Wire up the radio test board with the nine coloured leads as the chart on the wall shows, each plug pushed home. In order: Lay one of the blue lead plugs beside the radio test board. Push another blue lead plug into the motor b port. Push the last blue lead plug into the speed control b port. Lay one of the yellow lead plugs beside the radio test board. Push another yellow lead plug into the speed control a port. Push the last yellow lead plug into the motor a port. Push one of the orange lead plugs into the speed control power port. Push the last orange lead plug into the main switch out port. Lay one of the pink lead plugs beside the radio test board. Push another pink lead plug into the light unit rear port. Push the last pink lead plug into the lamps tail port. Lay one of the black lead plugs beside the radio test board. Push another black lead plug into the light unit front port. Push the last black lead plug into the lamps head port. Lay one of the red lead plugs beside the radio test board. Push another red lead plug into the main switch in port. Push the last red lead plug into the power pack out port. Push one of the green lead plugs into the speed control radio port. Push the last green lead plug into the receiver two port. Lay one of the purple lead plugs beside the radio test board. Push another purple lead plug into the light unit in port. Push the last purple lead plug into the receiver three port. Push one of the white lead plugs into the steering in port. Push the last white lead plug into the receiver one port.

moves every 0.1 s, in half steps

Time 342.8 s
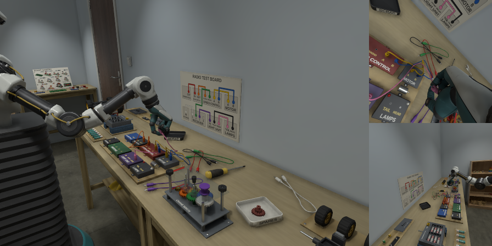C518 R470596489482595475588527540000t518544606i519552608m506545563r490543556l478542551e388576475

R507496492499568480500
R505496493503566479500
R505496491504562476500
R505496491504558476500
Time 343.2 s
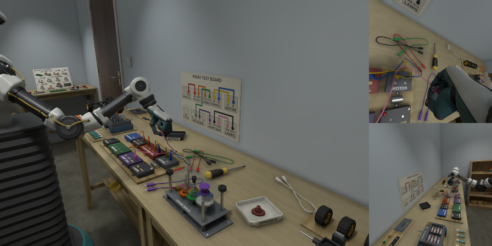C518 R472596487486598484599514496000t518544606i519552608m506545563r490543556l478542551e385580477

R501496493505550478500
R500494496504542480500
R500496496504528485500
hold
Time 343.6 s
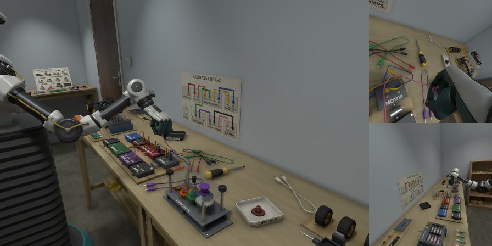C518 R473596487495599490595502469000t518544606i519552608m506545563r490543556l478542551e383583478

R497496499501504497500
hold
hold
hold
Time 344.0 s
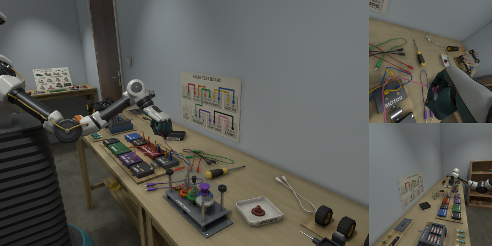C518 R473596486497600491594500466000t518544606i519552608m506545563r490543556l478542551e383584478

B505505500
B513512500
B522521500
B530529500
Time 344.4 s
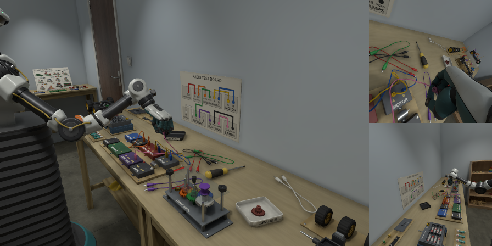C518 R475596494497600491594500466000t518544606i519552608m506545563r490543556l478542551e384584485

B538536500
B542540500
R502498504498500501500 B544542500
B544542499
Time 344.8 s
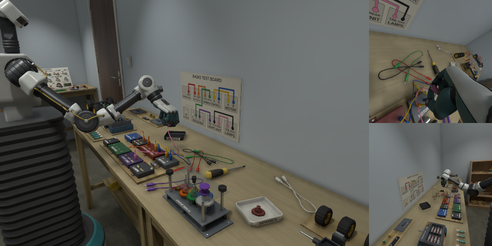C518 R480596520496599490594500466000t518544606i519552608m506545563r490543556l478542551e389584508

R497496495 B543541499
B538537500
B532531500
B525524500
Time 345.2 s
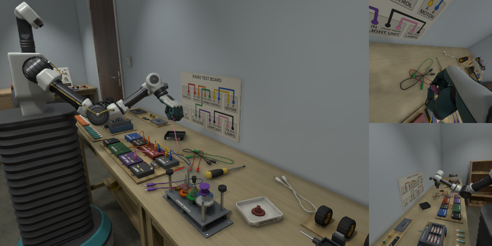C518 R484596540496599490594500466000t518544606i519552608m506545563r490543556l478542551e393583530

B517516500
hold
hold
hold
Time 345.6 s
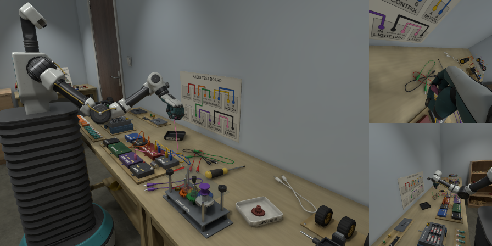C518 R485596543496599490594500466000t518544606i519552608m506545563r490543556l478542551e395584535

hold
hold
hold
hold
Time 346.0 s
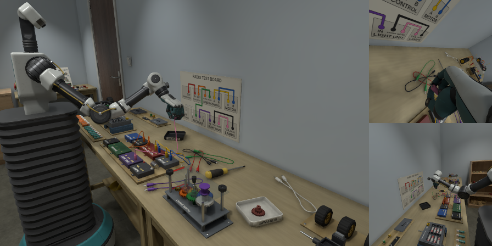C518 R485596544496599490594500466000t518544606i519552608m506545563r490543556l478542551e395583536

hold
hold
hold
hold
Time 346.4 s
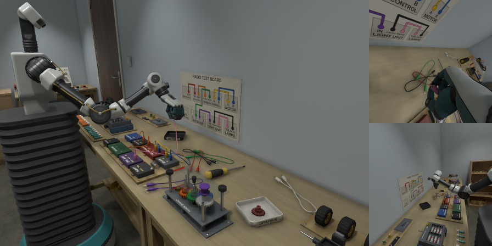C518 R485596544496599490594500466000t518544606i519552608m506545563r490543556l478542551e395583536

R499524507
R502554514
R504586522500502500500
R506600526
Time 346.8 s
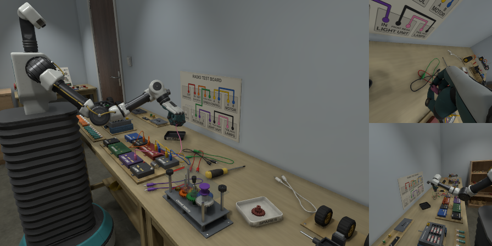C518 R486609547496599490594501465000t518544606i519552608m506545563r490543556l478542551e392586538

R507608528
R508604530
R508588531
R508572531499498498500
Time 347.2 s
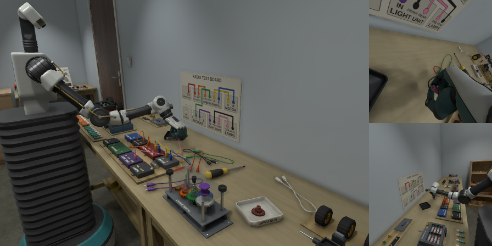C518 R488629553496599490594501465000t518544606i519552608m506545563r490543556l478542551e389589545

R508554530
R506540526
R502520514
R498504505
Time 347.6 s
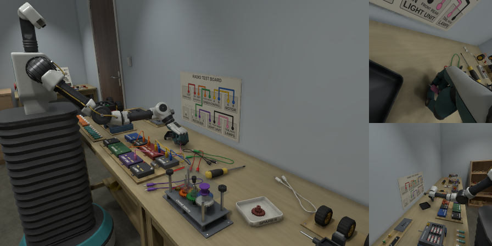C518 R490637557496599490594500466000t518544606i519552608m506545563r490543556l478542551e390588550

hold
hold
R498496501
hold
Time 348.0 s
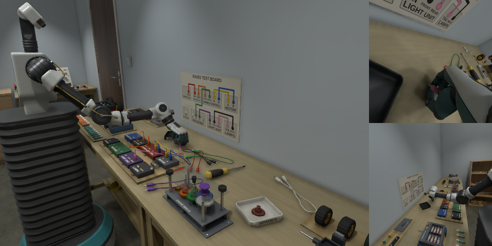C518 R490637557496599490594500466000t518544606i519552608m506545563r490543556l478542551e390588550

R498498501t502514489i503486488m500500502r500499502l500499501
Rt500498498i500502496m500499504r500498506l501499503
R497498499t499484501i498514500m500499509l501498507
Rt499483502i498515501m500499506l501499504
